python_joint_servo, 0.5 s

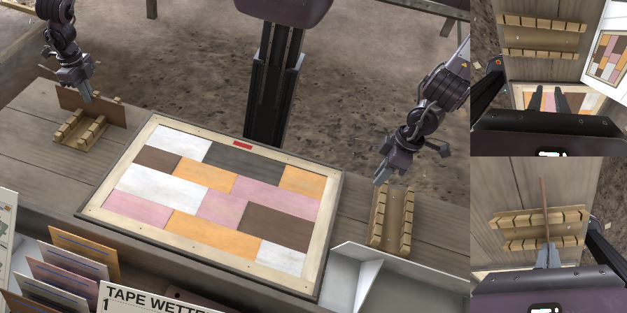R joints 84 86 -118 90 -55 15 4, 349 -475 79, 0 26 -97, -100 0 0, 2. L joints 98 87 -118 110 -62 1 20, 383 386 148, 9 -17 -98, 100 -1 9, 24. Torso joints 859. Base. Camera 1226 204 979, -67 -16 -73, -32 94 9
right.servo_j([1.467, 1.508, -2.053, 1.567, -0.963, 0.255, 0.065])
right.gripper.move(0.002)
left.servo_j([1.713, 1.527, -2.067, 1.924, -1.089, 0.014, 0.355])
left.gripper.move(0.024)
torso.move(0.859)
base.move(0.000, 0.000, 0.000)

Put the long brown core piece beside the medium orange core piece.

right.servo_j([1.517, 1.573, -1.967, 1.756, -1.077, 0.175, 0.172])
right.gripper.move(0.000)
left.servo_j([1.713, 1.525, -2.067, 1.922, -1.089, 0.015, 0.355])
